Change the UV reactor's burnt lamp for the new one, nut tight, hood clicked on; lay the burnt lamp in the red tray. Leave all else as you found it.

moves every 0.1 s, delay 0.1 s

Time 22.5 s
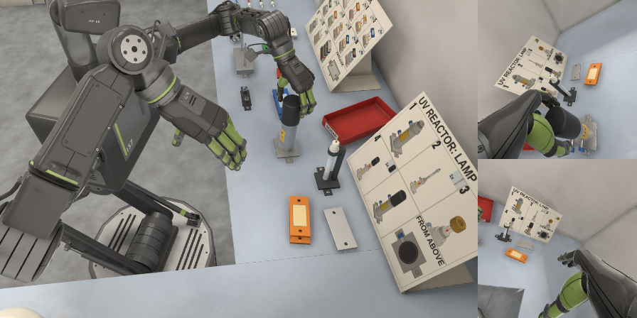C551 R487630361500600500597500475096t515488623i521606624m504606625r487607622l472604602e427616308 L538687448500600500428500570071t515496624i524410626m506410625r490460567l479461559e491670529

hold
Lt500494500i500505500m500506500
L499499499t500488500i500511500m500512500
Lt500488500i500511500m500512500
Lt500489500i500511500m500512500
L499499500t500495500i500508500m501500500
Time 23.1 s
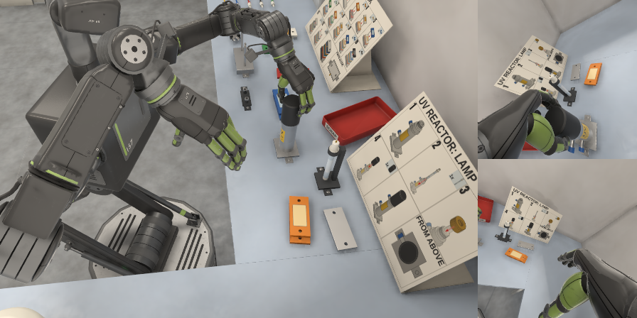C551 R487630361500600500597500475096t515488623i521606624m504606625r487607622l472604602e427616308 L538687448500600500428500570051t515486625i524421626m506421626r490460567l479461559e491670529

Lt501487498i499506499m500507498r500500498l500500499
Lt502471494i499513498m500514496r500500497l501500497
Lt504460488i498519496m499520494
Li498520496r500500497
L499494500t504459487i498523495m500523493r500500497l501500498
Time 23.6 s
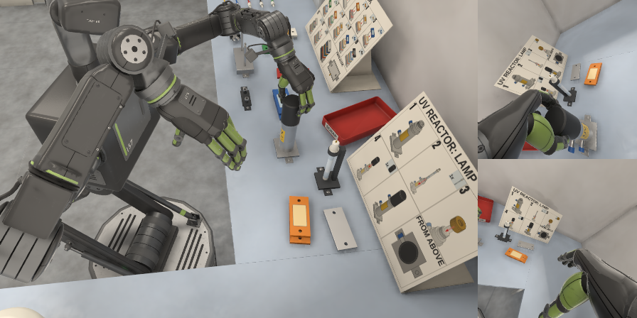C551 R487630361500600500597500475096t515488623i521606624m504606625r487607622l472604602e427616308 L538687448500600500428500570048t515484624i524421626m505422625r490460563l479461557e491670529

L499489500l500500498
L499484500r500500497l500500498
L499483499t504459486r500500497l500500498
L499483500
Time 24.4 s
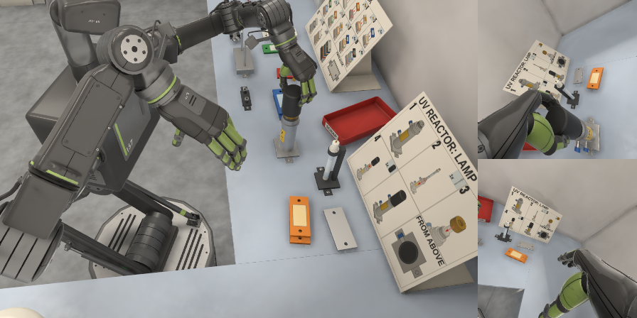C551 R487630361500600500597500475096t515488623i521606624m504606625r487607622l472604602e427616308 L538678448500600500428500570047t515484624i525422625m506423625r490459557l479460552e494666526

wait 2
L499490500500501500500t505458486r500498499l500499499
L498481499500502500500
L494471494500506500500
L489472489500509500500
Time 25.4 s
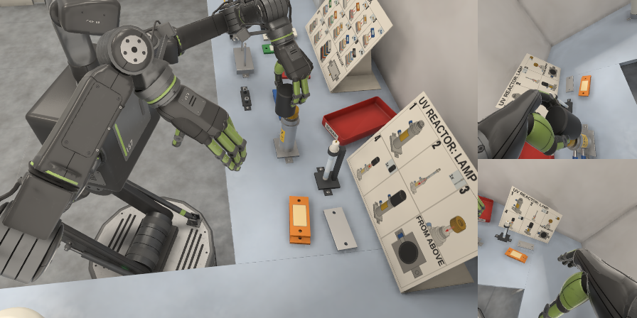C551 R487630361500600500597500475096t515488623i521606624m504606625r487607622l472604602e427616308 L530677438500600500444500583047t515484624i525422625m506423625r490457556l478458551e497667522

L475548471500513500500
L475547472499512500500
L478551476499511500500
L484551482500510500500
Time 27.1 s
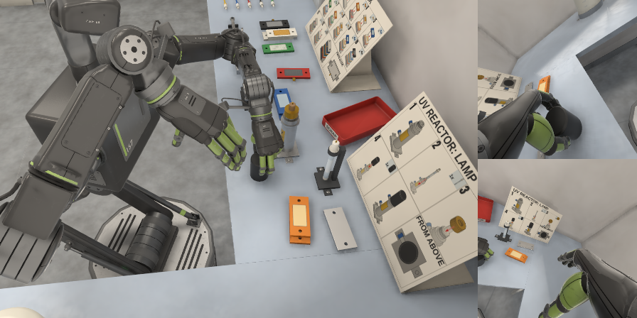C551 R487630361500600500597500475096t515488623i521606624m504606625r487607622l472604602e427616308 L516720422500600500469500595053t515488625i525419626m506421625r490457556l478458551e495686519

Lt500513499i499486500m500486500r500502504l501503503
Lt500508500i499493500m500492500r500501503l500501504
Lt500502501i499499500r500501506l500501503
L500495500500502499500t500498501r500501505l501501506
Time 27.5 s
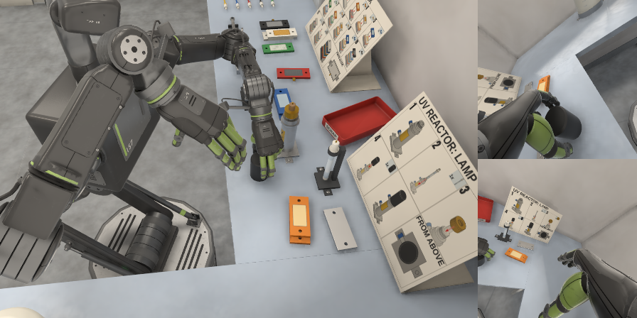C551 R487630361500600500597500475096t515488623i521606624m504606625r487607622l472604602e427616308 L516720422500600500469500595074t515498624i524409626m506410625r490459560l478460554e495686519

L500487500500505499500
L499473500500511500500t500498500r500500502
L499458500500518500500r500500502
L501448502500524500500
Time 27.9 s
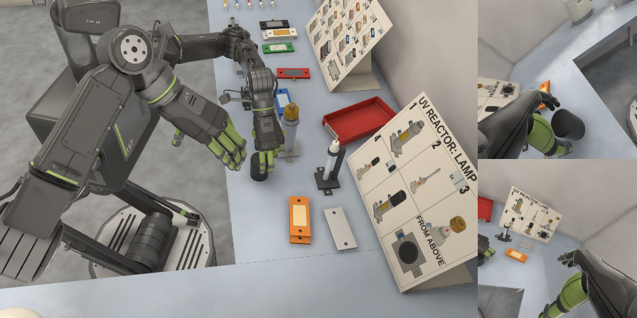C551 R487630361500600500597500475096t515488623i521606624m504606625r487607622l472604602e427616308 L516709422500600500485500599071t515496625i524410626m506410625r490460565l479461559e498682517

L503444504500528500500
L509446511500534500500
L517454521500540500500
L524463529500544500500
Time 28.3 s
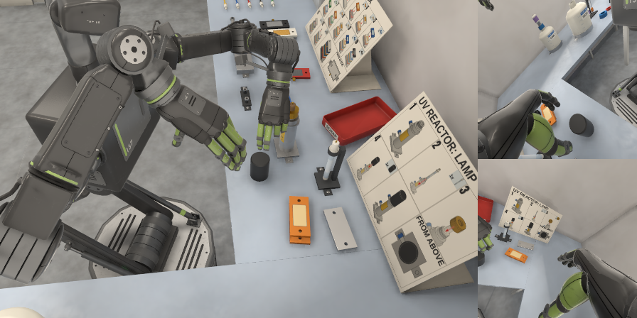C551 R487630361500600500597500475096t515488623i521606624m504606625r487607622l472604602e427616308 L521687427500600500535500594070t515496625i524410626m506410625r490460566l479461559e504673509

L527472534500546500500e513475475
L524480530500539500500e510470480
Re501500500 L517486522501528500500e506473485
L512492515502520500500e503474489
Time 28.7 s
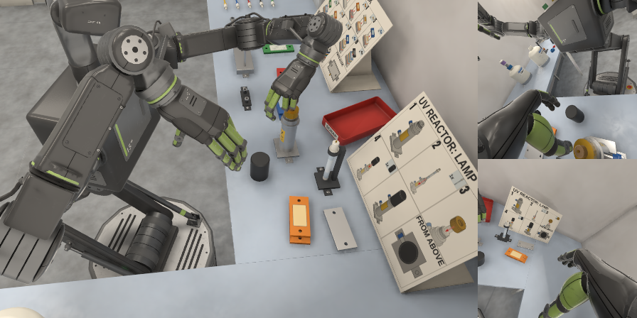C551 R487630361500600500597500475096t515488623i521606624m504606625r487607622l472604602e427616308 L531678439499600499580501560070t515496625i524410626m506410625r490460566l479461559e508662501

L510494513501517499500e500466495
L510494512501517499500e496457496
L510499513500519499500e495453492
L509513511500525500500e495462485
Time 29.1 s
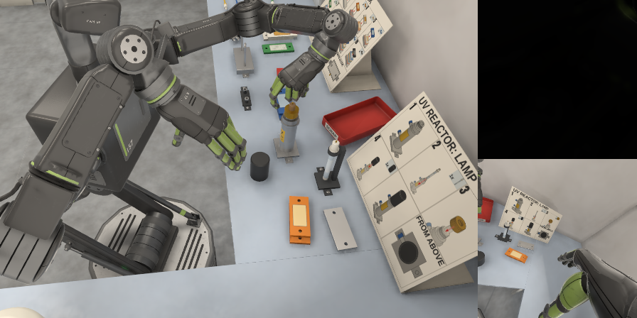C551 R487630361500600500597500475096t515488623i521606624m504606625r487607622l472604602e427616308 L535676445500600500593500536070t515496625i524410626m506410625r490460566l479461559e507645498

L508526510500528500500e498474480
L505532507500521499500e501491487
L501531503500512499500e503506495
L499521501500506500500e503509498
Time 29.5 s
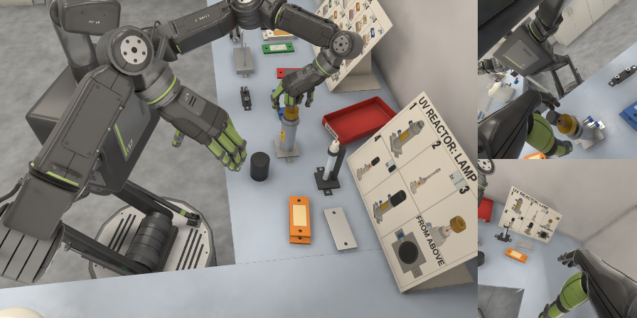C551 R487630361499600500597501475096t515488623i521606624m504606625r487607622l472604602e427616308 L538689448500600500600500505070t515496625i524410626m506410625r490460566l479461559e507640493

L499509501
L499502501
hold
L499500500
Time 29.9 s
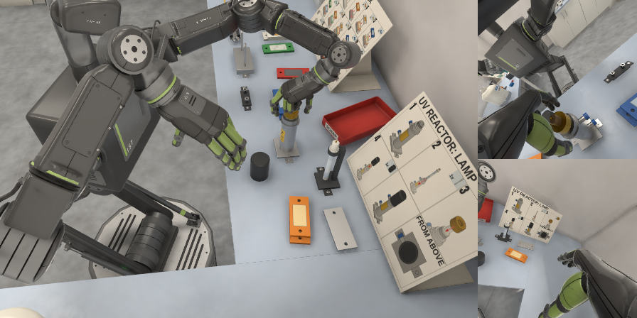C551 R487630361500600500597500475096t515488623i521606624m504606625r487607622l472604602e427616308 L538691448500600500600500504070t515496625i524410626m506410625r490460566l479461559e507641493

hold
L499499500
hold
Lt500497500i500503500m500505500
Lt500490500i500510500m500512500
L498499501m500512500
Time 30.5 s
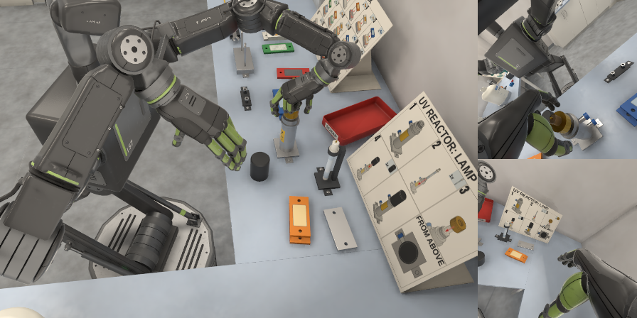C551 R487630361500600500597500475096t515488623i521606624m504606625r487607622l472604602e427616308 L538692448500600500600500504067t515494625i524412626m506413625r490460566l479461559e507641493

Lt500491500i500510500m500512500
Lt500491500i500512500m500512500
Lt500491500i500512500m500505500
Lt500490500i500507500m500505500
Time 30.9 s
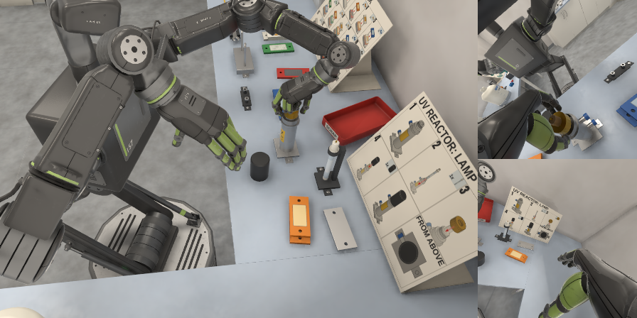C551 R487630361500600500597500475096t515488623i521606624m504606625r487607622l472604602e427616308 L538692448500600500600500504040t515482625i524426626m506428626r490460566l479461559e507641493

Lt500497499i500503499m500503499
L499499501500499500500t501482495i499510497m500511496r500500498l500499498
Lt503469489i498517494m500516493r500500497l500500497
Lt503471490i498516495m500515494l501500497
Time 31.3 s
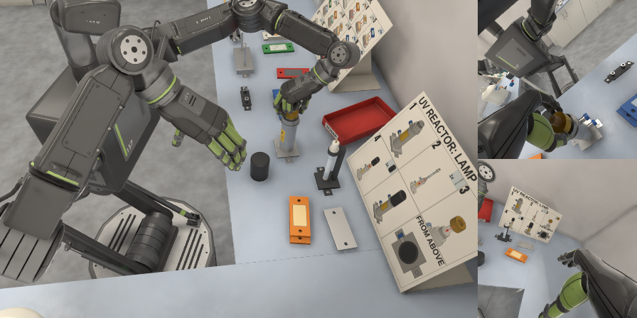C551 R487630361500600500597500475096t515488623i521606624m504606625r487607622l472604602e427616308 L538692448500600500600500504034t515479624i524430625m506430625r490460565l479461558e507641494

L499498500500496500500t503470490i498517495m500517494r500500497l501500497
L499498500500489500500r500500497
L499498500500472500500t504471492i497516496m499516495l500500498e494498519
L499498501501453500500t504473492i497515496m499515495r500500497l500500498
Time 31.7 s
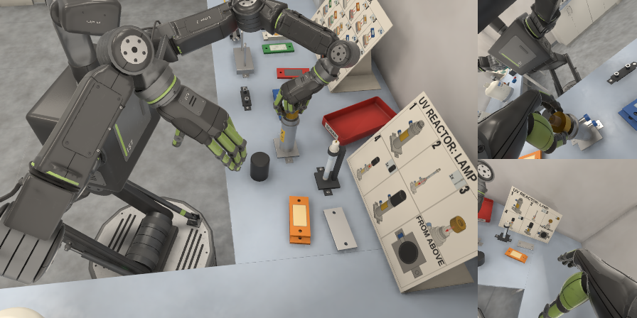C551 R487630361500600500597500475096t515488623i521606624m504606625r487607622l472604602e427616308 L538692448500600500599500517033t515479624i525431625m507431625r490460561l479461555e506641498

L499498501500443500500t503476494i497513497m499514496l500500498
L500499501500441500500t503478494i498512497m500512496r500499497l500499498
L500499501500442500500t503481496i498511498m500511497l500499498
L499499501500441500500t502483496i498510498m500510497
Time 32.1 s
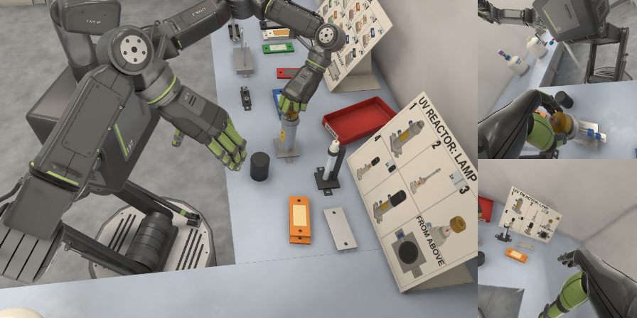C551 R487630361500600500597500475096t515488623i521606624m504606625r487607622l472604602e427616308 L538692448500600501554499584033t515479624i524431625m506431625r490460558l479460553e497642518

L499499501499445500500r499499499l500499499e470495536
L499499501499451500500t502484497i499509498m500509497
L499500500500455500500t502483497i499510498l500499499e477485517
L498500500500459500500t503482496m500510497r500499499l500499499
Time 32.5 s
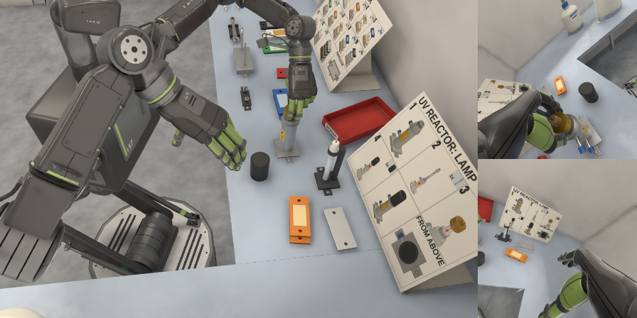C551 R487630361499600500597500475096t515488623i521606624m504606625r487607622l472604602e428616308 L538692448500600500477500597034t515480624i524431626m506431625r490459557l478459551e485638530

L498500500500462500500
L498500500500463501500
L497500500501464501500e497484494
L497501500502465500500e504495494
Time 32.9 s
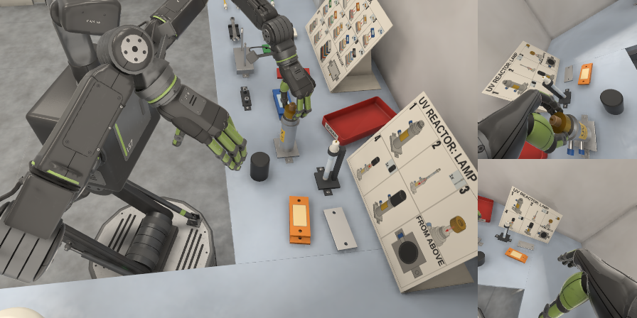C551 R487630361499600500597501475096t515488623i521606624m504606625r487607622l472604602e428616308 L538691448499600499428500570034t515479624i524431626m506431625r490458556l478458551e481630529

L498501500501464500500e511504492
L498501500501458501500e519508486
L498501500502452501500e525503476
L498501500502448501500
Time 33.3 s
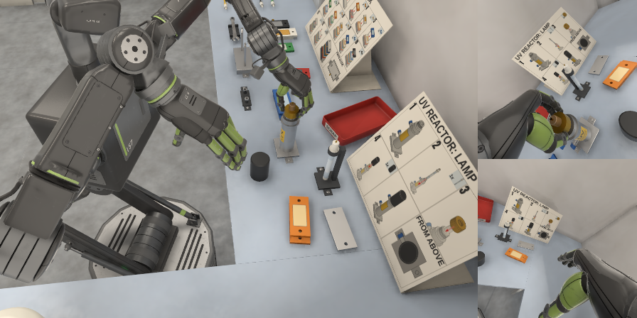C551 R487630361500600500597500475096t515488623i521606624m504606625r487607622l472604602e428616308 L538691448500600499402500517033t515479624i524431626m506431625r490458556l478458551e488632523

L498501499501444501500
L498501499501441501500
L498501499502441501500e519483443
L498501499502441502500
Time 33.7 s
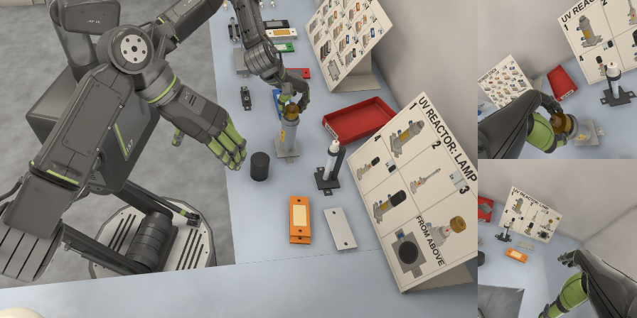C551 R487630361500600500597500475096t515488623i521606624m504606625r487607622l472604602e428616308 L538691449500600499421499438033t515479624i524431626m506431625r490458556l478458551e497625503

L498501499501441502500e514498453
L499501499501441502500e509499458
L499501499501441501500e507500463
L499500499501453501500e505502474
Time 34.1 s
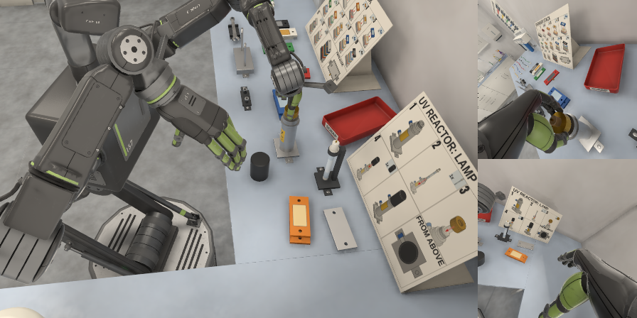C551 R487630361500600500597500475096t515488623i521606624m504606625r487607622l472604602e428616308 L538691449500600500499500400033t516479624i524431626m506431625r490458556l478458551e502624485

L499500499500471501500e502499483
L500501499500485500500
hold
hold
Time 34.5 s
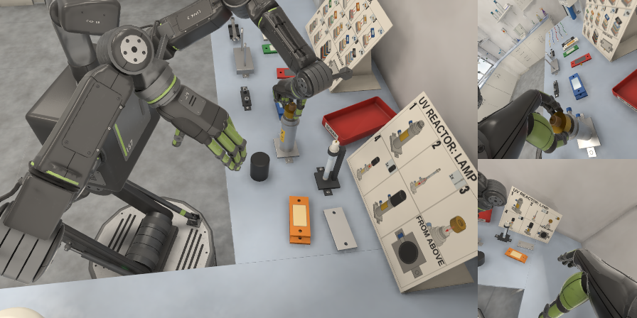C551 R487630361500600500597500475096t515488623i521606624m504606625r487607622l472604602e428616308 L538691448500600501537500407033t516479624i524431626m506431625r490458556l478458551e502624481

hold
L500499500t502487498i498507498m500507498r500499500
L499498500t501496500i500502500m500502500r500499500
L499498500499502500500t500501500i500499500m500499500r500501500
L500498500499508500500t500503500i500497500m500497500r500501500
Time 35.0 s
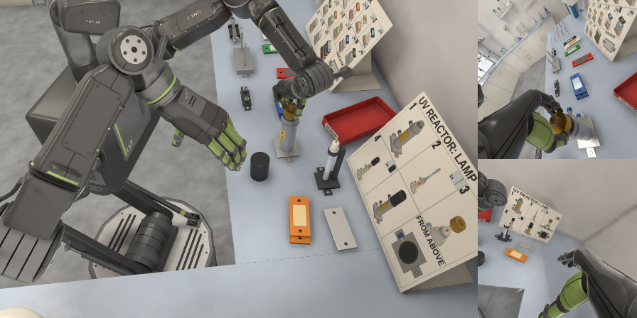C551 R487630361499600500597500475096t515488623i521606624m504606625r487607622l472604602e427616308 L538691448500600500537500407036t516480625i525429626m506430626r490457556l478458551e502623481

L500499500500527500500t500505500i500494500m500494500e494491506
L499499500500548499500t500508499i499489499m500490499r500501502l500501501
L498499501500557499500t500504500i500492499m500490499r500501506l501502505
L499500501499559500500i500497500m500495500l500502504e487491534
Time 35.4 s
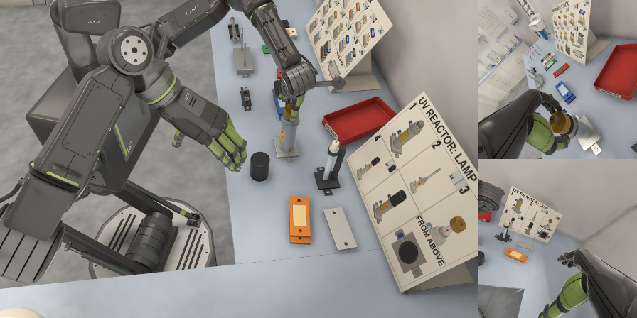C551 R487630361500600500597500475096t515488623i521606624m504606625r487607622l472604602e427616308 L538691448500600500476500403052t516487624i524420625m506420625r490459558l478459552e499620488

L499500501499559500500i500501500m501500500l501501506
L499500500500559499500t499499500m500502500r500500502e489512551
L499500500499558499500r500500502l501500504
L500500501499558499500r500500502l500500502
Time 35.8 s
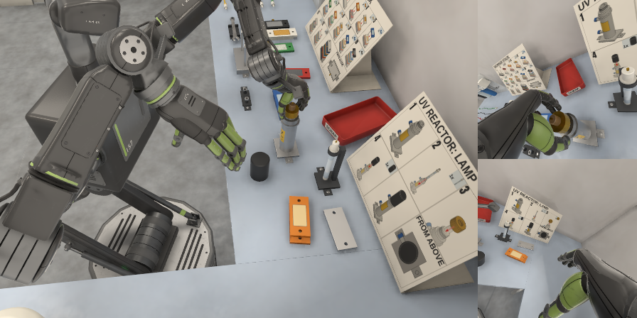C551 R487630361500600500597500475096t515488623i521606624m504606625r487607622l472604602e428616308 L538691448499600500409499458051t515486624i524421625m506420625r490459563l479461558e493623509

L499499501499555499500r500500502
L499499501499552499500r500500502l500500501e481525541
L500499500499548499500
L500499500499543499500
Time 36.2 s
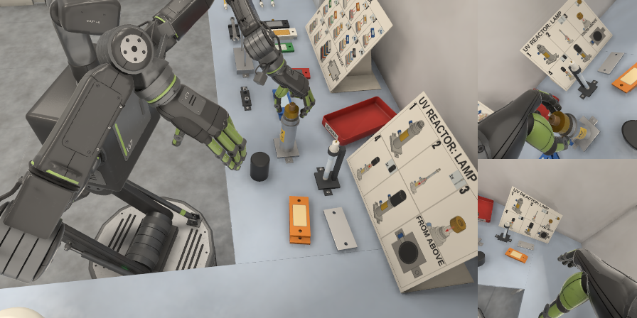C551 R487630361500600500597500475096t515488623i521606624m504606625r487607622l472604602e428616308 L538691448500600500407500535050t515486624i524421625m506420625r490459565l479461559e485634528

L500500500499540500500
L500499501500540500500
L500498501500540500500e505525505
L500499500499541500500e512533500
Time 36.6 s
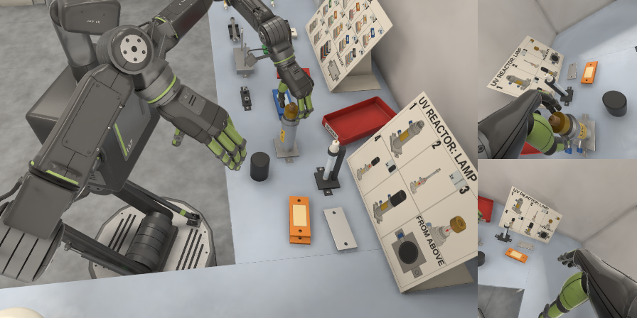C551 R487630361500600500597500475096t515488623i521606624m504606625r487607622l472604602e428616308 L538691448500600501444499583050t515486624i524421625m506420625r490459565l479461560e484643532

L500500501499544500500
L500499501500547499500
L500498500500551499500
L499499499500556499500
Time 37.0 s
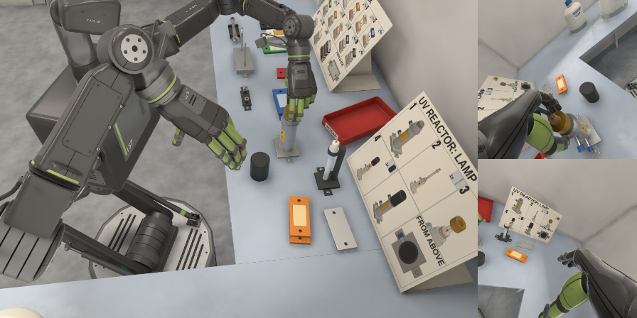C551 R487630361500600500597500475096t515488623i521606624m504606625r487607622l472604602e428616308 L538691449500600500510500599050t515486624i524421625m506420625r490459565l479461560e493651526

L499499499500559499500
L499499499500559500500e529501452
L499499500500558500500
L499499500501556499500e519495452
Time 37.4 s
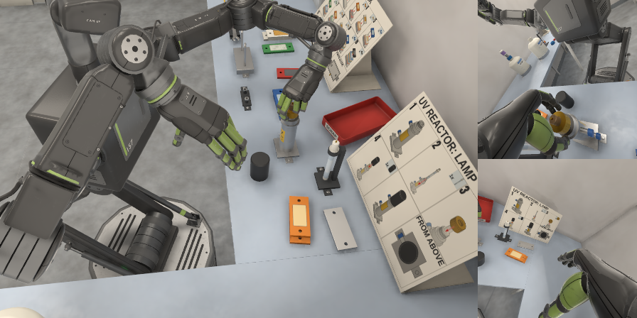C551 R487630361500600500597500475096t515488623i521606624m504606625r487607622l472604602e427616308 L538691448500600499583501555050t515486624i524421625m506420625r490459565l479461560e505652507

L498499500501549499500e512486459
L498498500501534499500e506480471
L499498500501519499500e501479482
L500499501501508499500
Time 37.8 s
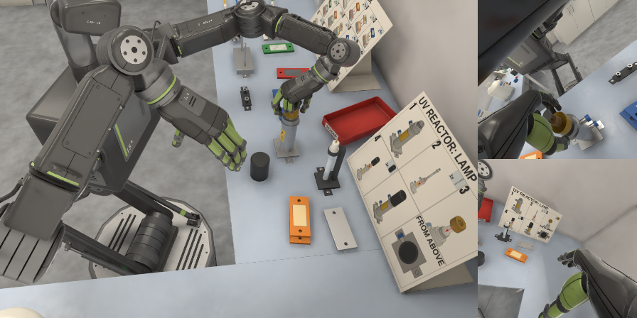C551 R487630361500600500597500475096t515488623i521606624m504606625r487607622l472604602e427616308 L537691448499600499600501505050t515486624i524421625m506420625r490459565l479461560e508645495

hold
hold
hold
hold
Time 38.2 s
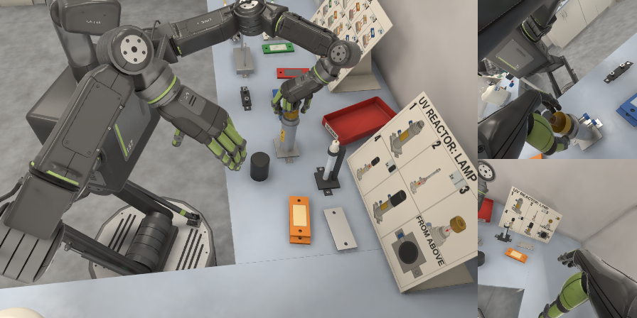C551 R487630361500600500597500475096t515488623i521606624m504606625r487607622l472604602e427616308 L538691448500600500600500503050t515486624i524421625m506420625r490459565l479461560e508645494

Lt500496500i500504500m500503500
Lt500492500i500508500m500509500
Lt501491499i499504499m500504499l500500499
Lt500499500i500502500m500502500l500501500
Li500505500m500504500
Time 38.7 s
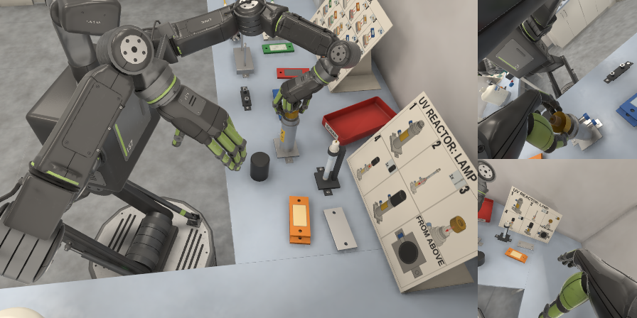C551 R487630361500600500597500475096t515488623i521606624m504606625r487607622l472604602e427616308 L538691448500600500600500503039t515480624i524426625m506426625r490459565l478461559e508645494

Li500504501m500504501
Li500505500m500504500
Lt501494499m500502499l501499500
Lt502478495i499511497m500509496r500500498l501499498
Lt503464489i498518495m500516494r500500497l501500497
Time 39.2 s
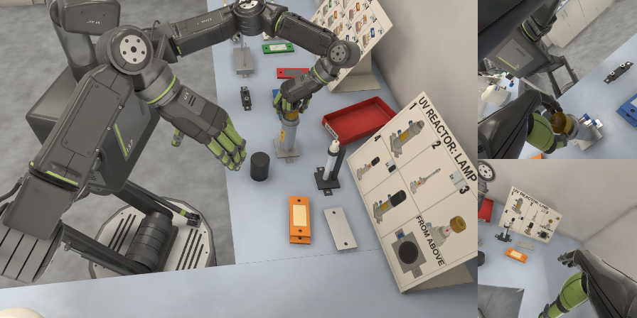C551 R487630361500600500597500475096t515488623i521606624m504606625r487607622l472604602e427616308 L538691448500600500600500503035t515479624i524429626m506429625r490459565l479461559e508645494

Lt504462486i497520493m500518493l501500497
L499499501500496500500i497521493m499519493r500500497l500500497
L499499501500491500500t504466488i497520494m499518494r500500497
L499499501500474500500t504468490i498519495m499516495l500500498
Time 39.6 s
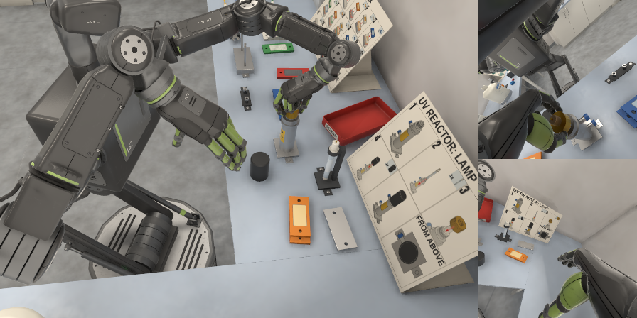C551 R487630361500600500597500475096t515488623i521606624m504606625r487607622l472604602e427616308 L538691448500600500600500510032t514477624i524430625m505430625r490459561l479461555e508645495

L499499500500454500500t504471491i498516496m500514495r500500497l501499498e489501535
L499499501500444500500t503475493i498514497m500512496l501499498
L499499501500441501500t503479495i498512497m500510497r500499497l500499498e476498549
L499499501500441501500t502483496i498510498m500508498l500500498
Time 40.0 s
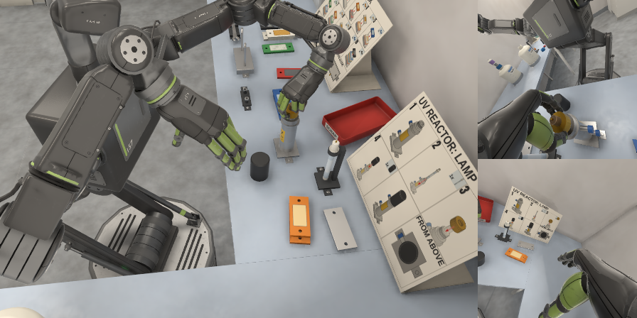C551 R487630361500600500597500475096t515488623i521606624m504606625r487607622l472604602e427616308 L538691448500600501565499576033t514478624i524430626m506430625r490459558l479460553e501645513

L499500500500442500500t502485497i498509498l500499498e468495545
L499500500499446500500i498510498r499499499l500499499
L499500500499450500500t503482496i498511497m500509497r499499499
L499500500500453500500t503480495i498512497m500510497e477489520
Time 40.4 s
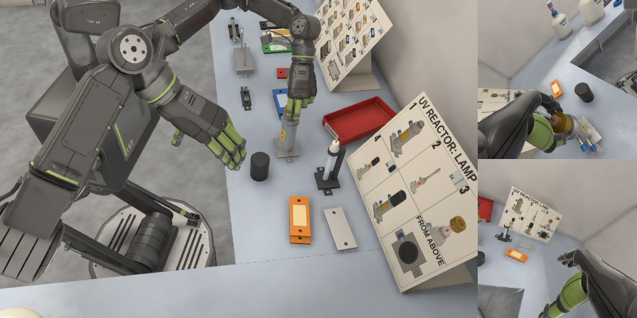C551 R487630361500600500597500475096t515488623i521606624m504606625r487607622l472604602e428616308 L538691448500600500488500599034t514479624i524430626m506430625r490458557l479459551e488643528

L499500500500458500500t503479495r500499499l500499499
L498501500500461500500t503477494i499513496m500511496
L498501500500463500500t503476494
L498501500500463501500e499491496
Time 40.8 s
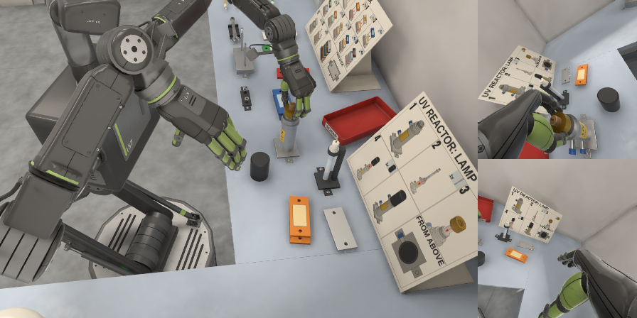C551 R487630361499600500597500475096t515488623i521606624m504606625r487607622l472604602e428616308 L538691448500600500434500575033t514479624i524431625m506430625r490457556l478458551e482636532

L498501500501462501500e506500494
L498501500501460500500t505476493m500512496e514506489
L498501500502455500500t505475493i497513497e522506481
L499501500501450501500i497514497
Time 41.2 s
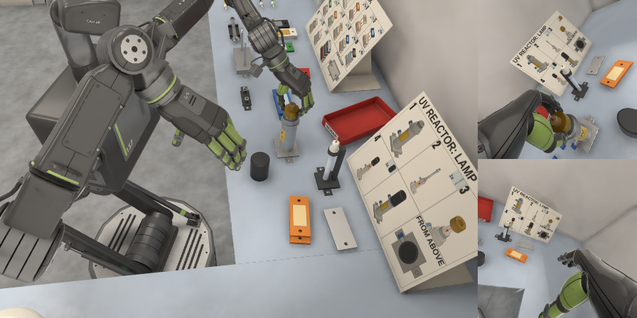C551 R487630361500600500597500475096t515488623i521606624m504606625r487607622l472604602e428616308 L538691448500600500403500523033t515478624i525430625m506430625r490457556l478458551e487638527

L499500500501445501500
L499500500502442501500e525478449
L499500500502441501500e521476444
L499500500502441501500t502476494m500511497
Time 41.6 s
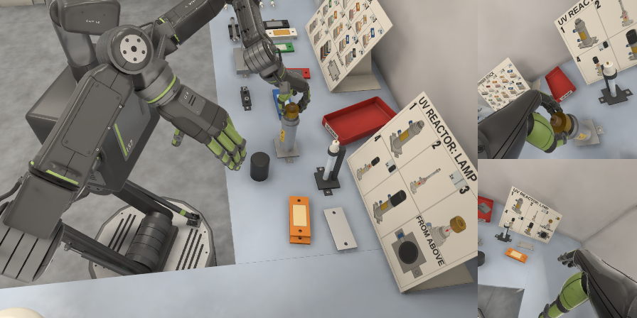C551 R487630361500600500597500475096t515488623i521606624m504606625r487607622l472604602e428616308 L538691448500600499419499442033t515478624i524430626m506430625r490457556l478458551e497629508

L498500500502441501500t502477494i498513497m500510497e512486449
L498500500501441501500e505482450
L498499500501441501500t503479495i498512497e503487456
L499499500501443502500m500509498e504495464
